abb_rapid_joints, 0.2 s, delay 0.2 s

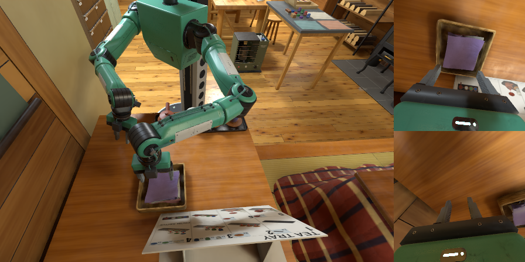R joints 75 -18 -79 58 -126 93 48, 620 233 96, 27 -4 -96, -38 91 -15, 40. L joints 74 58 -66 77 77 -98 -119, 656 508 143, 2 3 -100, -71 71 1, 90. Torso joints 530. Base. Camera 788 784 725, -51 -40 -76, -64 76 2
T_ROB_R: MoveAbsJ [75.4,-17.7,-78.5,57.8,-126.4,92.8,48.1], vmax, fine, tool0;
T_ROB_R: g_MoveTo 39.8;
T_ROB_L: MoveAbsJ [74.0,58.3,-65.7,76.6,77.5,-97.5,-119.4], vmax, fine, tool0;
T_ROB_L: g_MoveTo 89.7;
Set_torso [529.8];
Set_base [0.0,0.0,0.0];

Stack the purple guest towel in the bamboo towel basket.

T_ROB_R: MoveAbsJ [76.0,-17.3,-78.0,59.9,-126.0,93.9,49.3], vmax, fine, tool0;
T_ROB_R: g_MoveTo 60.8;
T_ROB_L: MoveAbsJ [73.9,59.9,-65.1,79.3,78.2,-98.5,-116.9], vmax, fine, tool0;
T_ROB_L: g_MoveTo 95.7;
Set_base [0.2,-0.1,0.0];
